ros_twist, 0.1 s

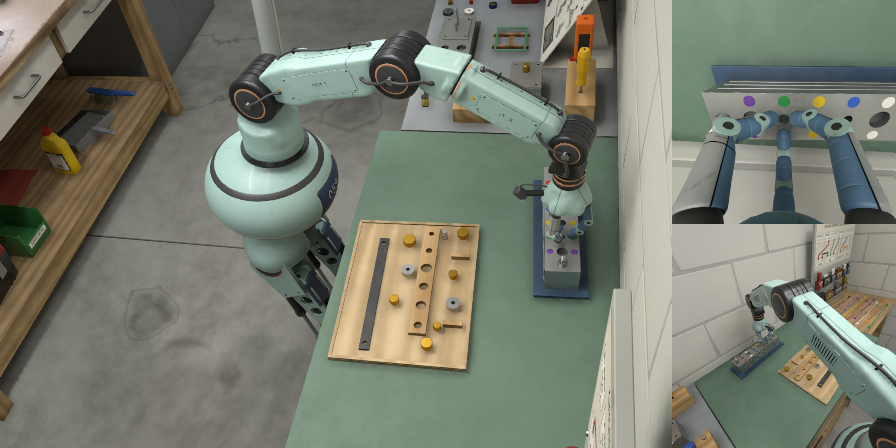R 654 -171 86, -1 0 -100, 45 90 -1, 16, tips 0 -16 146, 13 8 146, -14 8 146. Base. Camera 614 -1221 1270, -27 63 -72, 96 23 -16

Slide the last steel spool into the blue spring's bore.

twist: {linear: {x: 0.000, y: 0.000, z: 0.000}, angular: {x: 0.00, y: 0.00, z: 0.00}}
gripper: {position: 0.020}
thumb: {thumb_x: 0.000, thumb_y: 0.000, thumb_z: 0.000}
index: {index_x: 0.000, index_y: 0.000, index_z: 0.000}
middle: {middle_x: 0.000, middle_y: 0.000, middle_z: 0.000}
cmd_vel: {linear: {x: 0.000, y: 0.000}, angular: {z: 0.00}}
